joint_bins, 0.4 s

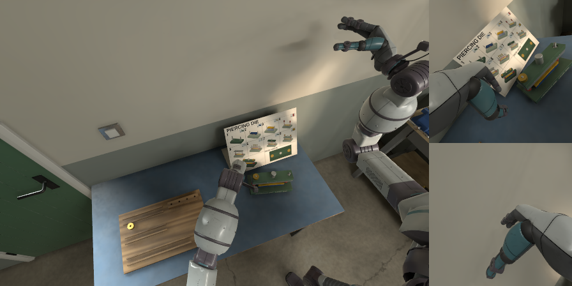R joints 65 39 16 128 23 -91 100, 622 -470 741, 93 36 0, 36 -93 6, 119, tips 21 -14 152, 30 130 154, 6 130 155. L joints 77 31 -66 104 63 -66 8, 672 -61 161, 0 -1 -100, -53 85 -1, 25, tips 21 -27 153, 22 -90 155, 9 -55 93. Torso joints 528. Base. Camera 418 318 1156, 41 -37 -83, -71 -71 -3

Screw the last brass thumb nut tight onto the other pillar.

127 128 128 128 128 128 128 255 128 128 128 128 128 128 128 128 128 121 145 133 129 101 127 172 54 128 128 128 128 128 128 128 128 128 128 128 128 128
